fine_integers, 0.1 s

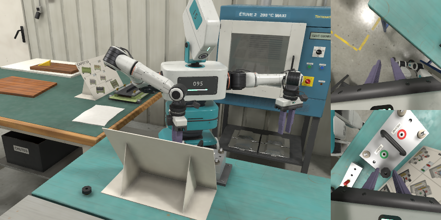R 399 -144 1009, 0 0 -100, 100 8 0, 49. L 309 399 1028, 0 0 -100, 28 -96 0, 36. Base. Camera 1473 -348 1622, -92 13 -37, 14 99 1
39910,-14411,100858,-21338,-23026,-9,4950,30947,39925,102797,-31070,-4460,-79,3638,0,0,0

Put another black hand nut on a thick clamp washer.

39906,-14462,102070,-21294,-23067,0,4950,30955,39924,102793,-31070,-4461,-77,3638,-4,-3,-3
